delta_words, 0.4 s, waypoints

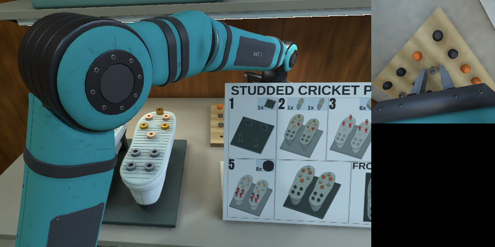R 248 446 659, 0 100 0, -58 0 -82, 31. Base. Camera 478, -3 55 83, 100 5 0

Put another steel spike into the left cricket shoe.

R down 2 tipaway 0 close 19 B500500500
